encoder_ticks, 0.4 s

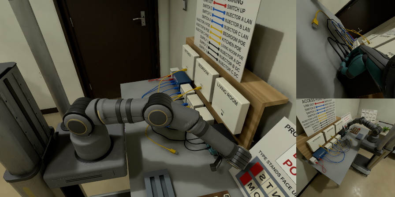R joints 15 75 -7 56 -122 -84 34, 541 -1 778, 10 33 -94, -18 93 31, 0, tips 18 31 90, 15 48 92, 6 38 53. Torso joints 538. Base. Camera 240 -506 1455, 7 81 -58, 99 -14 -7
2214,2897,1973,2681,659,1091,2439,0,18,31,90,15,48,92,6,38,53,538,0,0,2048

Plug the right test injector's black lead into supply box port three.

2215,2896,1973,2683,660,1091,2438,3,17,28,90,15,51,92,6,38,53,538,0,0,2048
